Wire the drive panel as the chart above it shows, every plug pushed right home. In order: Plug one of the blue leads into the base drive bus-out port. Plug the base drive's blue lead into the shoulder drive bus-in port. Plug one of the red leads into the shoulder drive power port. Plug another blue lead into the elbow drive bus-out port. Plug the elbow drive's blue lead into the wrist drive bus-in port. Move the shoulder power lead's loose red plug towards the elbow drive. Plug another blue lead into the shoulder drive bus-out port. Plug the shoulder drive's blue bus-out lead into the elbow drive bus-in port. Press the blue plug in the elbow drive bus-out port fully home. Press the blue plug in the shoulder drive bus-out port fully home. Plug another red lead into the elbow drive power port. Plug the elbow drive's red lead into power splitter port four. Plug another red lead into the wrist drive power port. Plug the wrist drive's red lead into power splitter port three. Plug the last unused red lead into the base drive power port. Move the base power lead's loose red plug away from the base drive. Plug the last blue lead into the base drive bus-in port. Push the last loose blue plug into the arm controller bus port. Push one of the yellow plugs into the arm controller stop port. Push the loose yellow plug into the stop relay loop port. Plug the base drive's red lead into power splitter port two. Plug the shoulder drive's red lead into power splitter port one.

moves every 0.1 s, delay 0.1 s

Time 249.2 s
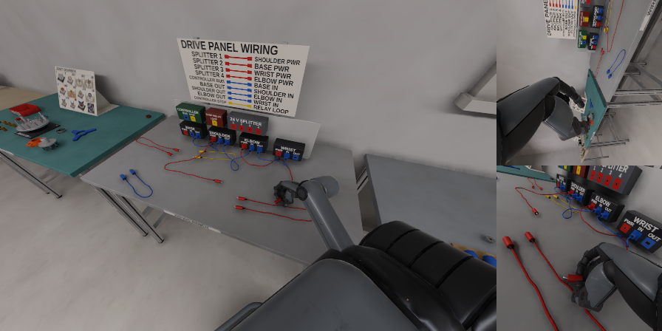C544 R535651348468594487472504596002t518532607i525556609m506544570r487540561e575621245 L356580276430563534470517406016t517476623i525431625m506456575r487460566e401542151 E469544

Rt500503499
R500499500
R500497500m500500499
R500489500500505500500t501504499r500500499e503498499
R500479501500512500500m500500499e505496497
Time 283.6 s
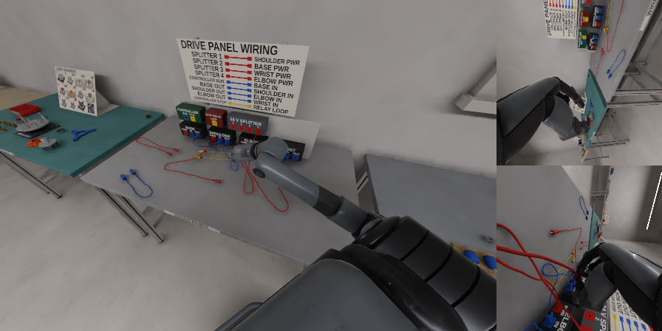C544 R495620388503563577400503500002t515532608i525555610m506545563r486543556e584608294 L356580276430563534470517406016t517476623i525431625m506456575r487460566e400542151 E469544

R500488552500532494500
R503490549500524495500
R506492544501513497500
R508496536501505498500
R508499527
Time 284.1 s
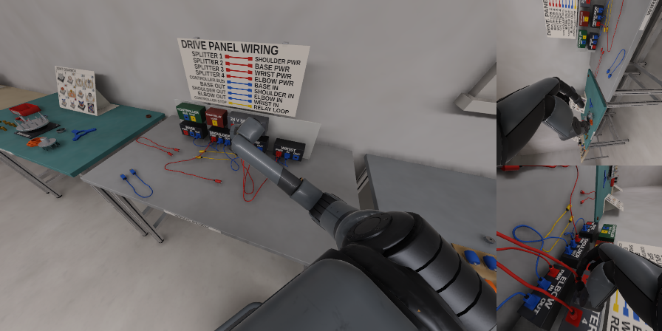C544 R499614413538562568410511541002t515532608i525555610m506545563r486543556e560608309 L356580275430563534470517406016t517476623i525431625m506456575r487460566e401542150 E469544

R506500517
R503500507500500500500
Rt505511496i499488491
Rt504507498i499491494
hold
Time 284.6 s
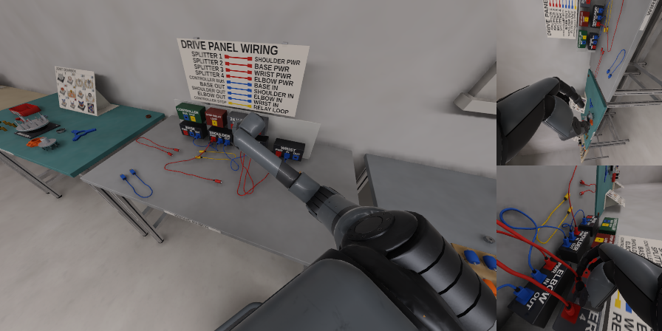C544 R501614419539562568410511542002t516532608i525555610m506545563r486543556e558605313 L356580276430563534470517406016t517476623i525431625m506456575r487460566e401542151 E469544

hold
hold
R500500503498504501500
R501500506497507501500
R501499506498505501500
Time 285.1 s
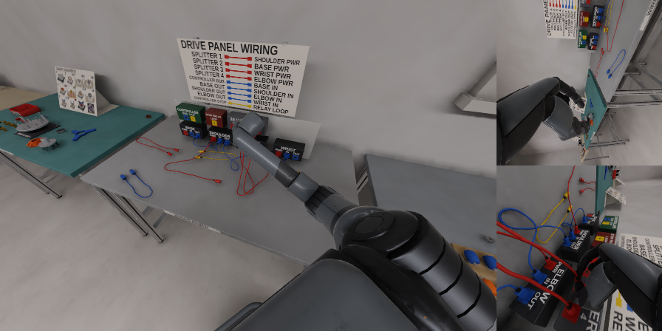C544 R501614419541563566411511545002t517531608i525555610m506545563r486543556e556605313 L356580276430563534470517406016t517476623i525431625m506456575r487460566e401542151 E469544

R501500505499502500500
R503500505
R503500505
R502500504i499491493
Rt502510496i499489492
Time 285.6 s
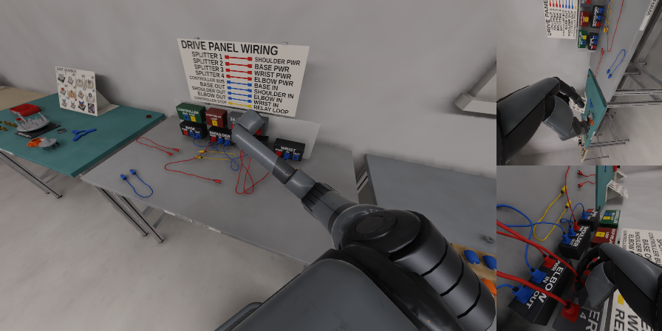C544 R501614422543564563413512548002t517531608i525555610m506545563r486543556e554604316 L356580276430563534470518406016t517476623i525431625m506456575r487460566e401542151 E469544

Rt502511495i499488491
Rt503513495i499487491
R502500502t503518492i499483487m500500501
R503500504t505527485i498476479r500500501
R504500505t506531481i498473475
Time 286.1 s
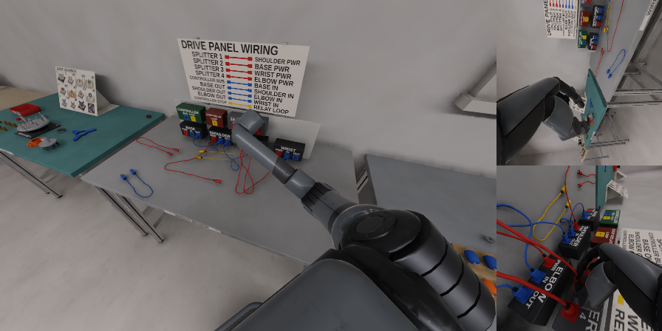C544 R501614422543564563413512548003t517531608i525554609m506545564r486543556e554603316 L356580276430563534470517406016t517476623i525431625m506456575r487460566e401542151 E469544

R505501507i498473474
R506501509t506531481
R506501510m500500499r500500499
R506502510
R506502510
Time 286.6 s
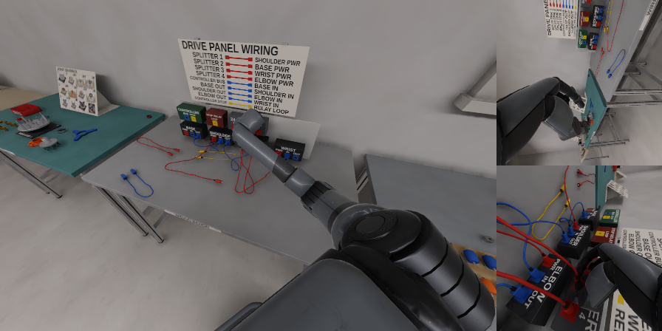C544 R502614424543565563413512547002t518531608i525555609m506545563r486543557e554603317 L356580276431563534470518406016t517476623i525431625m506456575r487460566e401542152 E469544

Rt505531479i498473476
hold
hold
R506502509
R507502509
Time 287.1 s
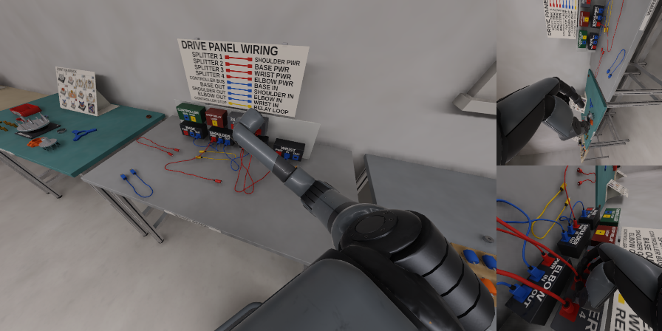C544 R502614424543565563413512547002t516532608i525555609m506545563r486543556e554603317 L356580276430563534470518406016t517476623i525431625m506456575r487460566e401542151 E469544

R508502509
hold
hold
R503501504t505525486i498478483
R500501500t501509496i499491495
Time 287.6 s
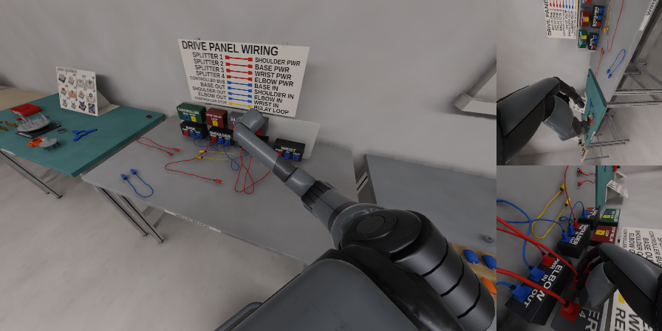C544 R503614424543564563413512547002t516532608i525555609m506545563r486543556e554603317 L356580276431563534470518406016t517476623i525431625m506456575r487460566e401542152 E469544

R499501499t500499500i500501500
R500501498t501498500
R498500496t501498500i500502500
R496497493t501497500i500502500 L500500499
R495492489t501495499i501507499m500500502r500499502 L500500499
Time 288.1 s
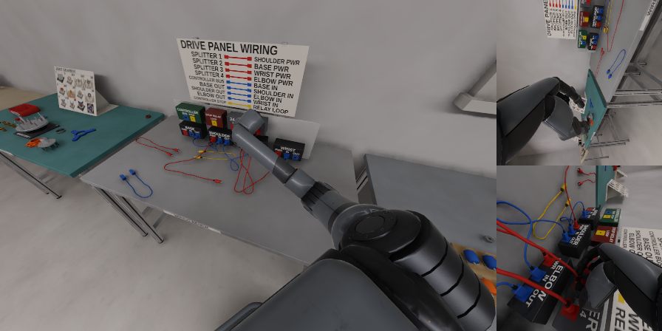C544 R502614422543564563413512548005t516529608i525557610m506545563r486543556e554603316 L356580276430563534470517406016t517476623i525431625m506456575r487460566e401542151 E469544

R494488484t501498500i501505500m500499505r500499505
R491490474501498502500t501495500i501508500m500500506r500498506
R488496463501497503500i501507500m500500506r500498506
R486500455501496504500t500498500m500500506r500499505
R485499450502494505500m500499505r500500504
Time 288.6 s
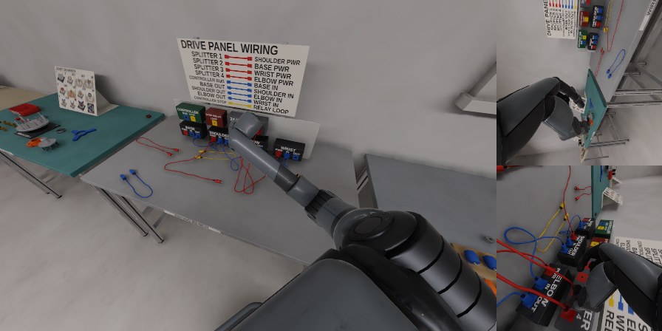C544 R496610408539565566411508545017t517523608i526567609m506544570r487540563e557607311 L356580275430563534470517406016t517476623i525431625m506456575r487460566e401542150 E469544

R486499448503494505500t500501500 L500500501
R489496448503493505500
R501488453502493506500m500500501
R516479461502493507500 L501499500
R532472476502493506500e532500477
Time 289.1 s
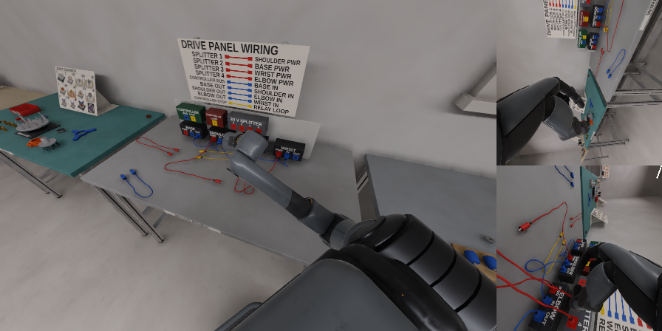C544 R492607382524564573406497533016t517524608i526569609m506544575r487540566e565616297 L356580276431563534470517406016t517476623i525431625m506456575r487460566e401542151 E469544

R541468489502492506500e534494482
R545467498501493506500e534490486
R544468501501494505500e531488488
R541469501501495504500e526489489
R538472500501496504500e520490491
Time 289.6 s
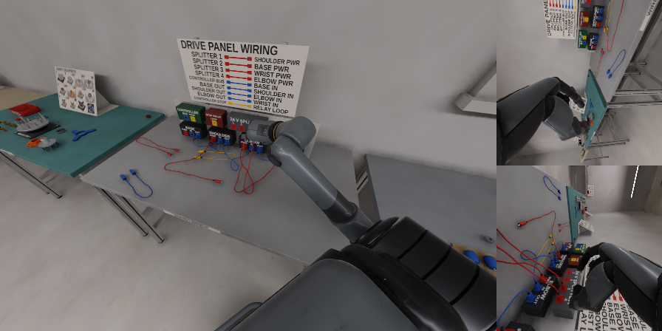C544 R513590378507564577403485521016t517524608i526569609m506544575r487540566e582613287 L356580276430563534470517406016t517476623i525431625m506456575r487460566e400542150 E469544

R531477500501497502500e515492495
R523483501
R512491501500500500500
R504497501
hold
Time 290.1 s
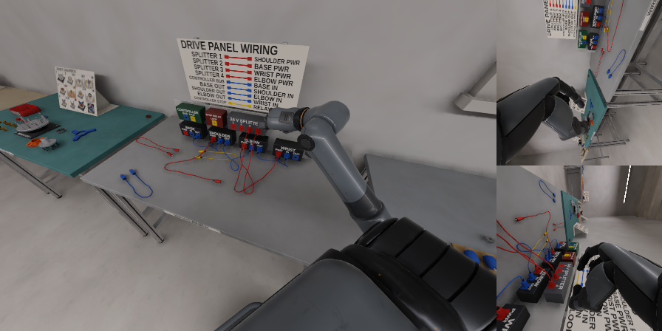C544 R525580378502563578403482517016t517524608i526569609m506544575r487540566e590609285 L356580276430563534470517406016t517476623i525431625m506456575r487460566e400542151 E469544

hold
L500500500 B500500501
B501500507
B503500519
L499500499 B506500534
R497500500 B508500547
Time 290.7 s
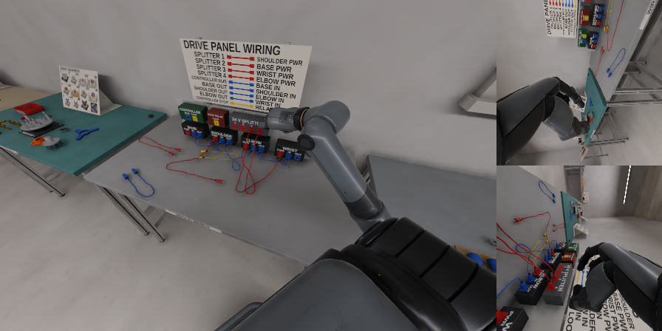C544 R525580378502563578403482517016t517524608i526569609m506544575r487540566e589609285 L356580276430563534470517406016t517476623i525431625m506456575r487460566e400542151 E469544

L498501499 B509500557
R498500500 B511501566
B512501572
L500500499 B513501576
R499500500 B513501576
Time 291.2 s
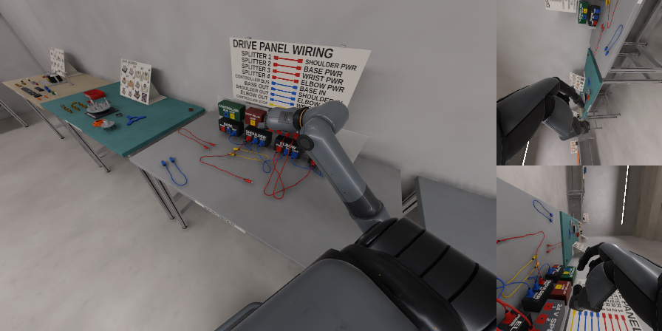C544 R525580378502563578403482517016t517524608i526569609m506544575r487540566e589609285 L356580275430563534470517406016t517476623i525431625m506456575r487460566e401542150 E469544

B513501576
B512501572
B511501565
B509501556
B508500545
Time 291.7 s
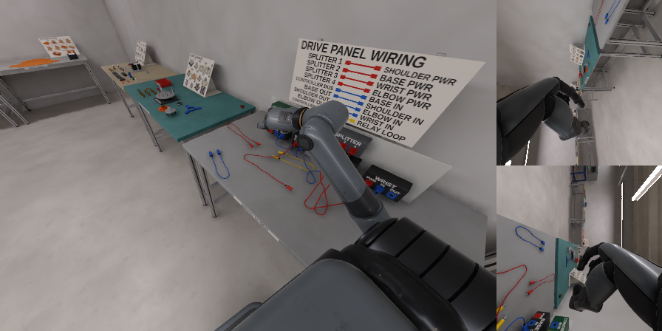C544 R525581378502563578403482517016t517524608i526569609m506544575r487540566e590609285 L356580275431563534470517406016t517476623i525431625m506456575r487460566e401542150 E469544

R502500500 L501499501 B506500533
R502500500 B504500519
R502500500 L501500501
R502500499 L502500501 B506500500
R502500499 B514500499
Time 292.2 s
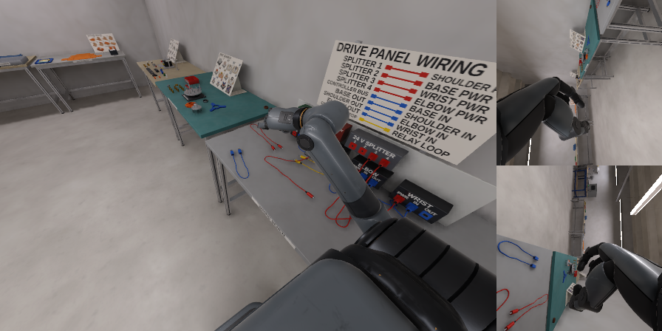C544 R525581378502563578403482517016t517524608i526569609m506544575r487540566e590609285 L356580275431563534470517406016t517476623i525431625m506456575r487460566e401542150 E469544

L499500502 B523500500
B531500500
B540500501
B547500501
B554500502
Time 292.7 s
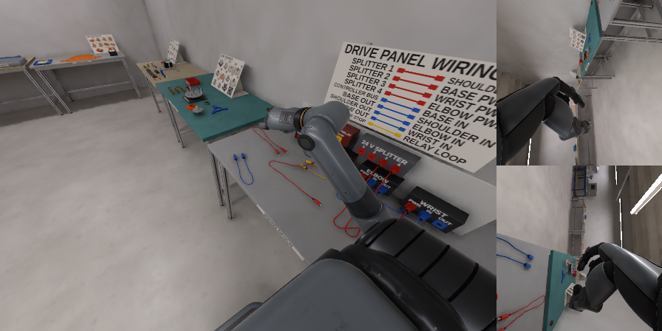C544 R525580378502563578403482517016t517524608i526569609m506544575r487540566e590609285 L356580276430563534470518406016t517476623i525431625m506456575r487460566e400542151 E469544

B559500502
B564500502
B567500502
B570500502
B571500502
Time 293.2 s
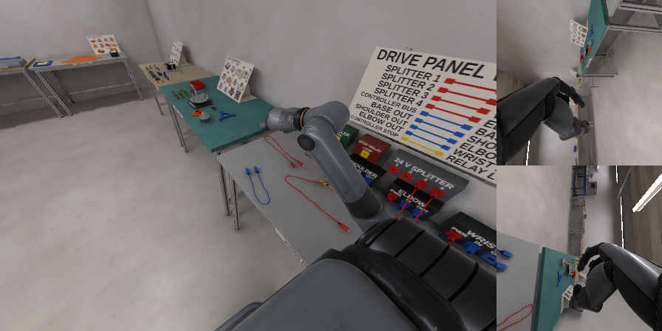C544 R525581378502563578403482517016t517524608i526569609m506544575r487540566e590609285 L356580276430563534470517406016t517476623i525431625m506456575r487460566e401542151 E469544

B571500501
B569500501
B567500501
B564500502
B559500502
